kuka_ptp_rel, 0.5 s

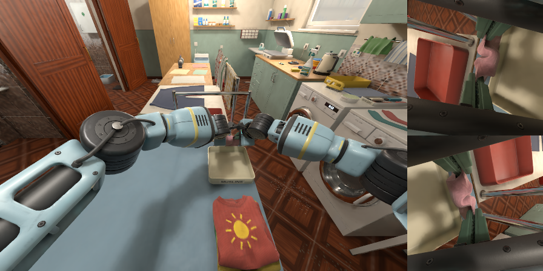R joints 103 33 -87 81 53 -53 -34, 707 -167 919, 64 16 -75, 76 -1 65, 3. L joints 119 -10 -121 51 75 -42 -16, 706 -87 919, 65 -17 -74, -75 1 -66, 3. Torso joints 428. Base. Head 0 39. Camera 188 0 1348, 78 0 -63, 0 -100 0

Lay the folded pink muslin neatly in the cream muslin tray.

R: PTP_REL {A1 -2.30, A2 3.71, A3 -0.36, A4 8.32, A5 -4.93, A6 -1.49, A7 5.74}
R: GRIP(0.0)
L: PTP_REL {A1 0.39, A2 3.16, A3 0.98, A4 11.24, A5 -9.84, A6 -2.94, A7 11.36}
L: GRIP(0.0)
